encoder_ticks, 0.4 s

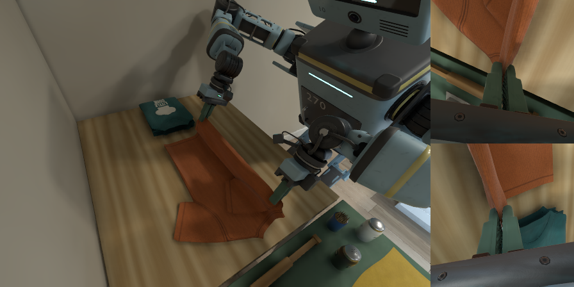R joints 144 44 -118 121 -106 65 -14, 521 -189 98, 41 3 -91, 91 8 42, 4. L joints 127 49 -97 128 68 -84 -3, 488 194 96, 41 4 -91, -91 -9 -41, 4. Torso joints 353. Base. Camera 784 356 536, -38 -63 -68, -89 45 8
3692,2552,710,3430,844,2786,1888,4,3494,2601,947,3504,2818,1094,2010,4,353,0,0,2048

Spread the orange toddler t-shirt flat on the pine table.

3672,2560,678,3468,824,2774,1920,1,3454,2607,929,3540,2795,1100,2046,1,354,0,0,2048
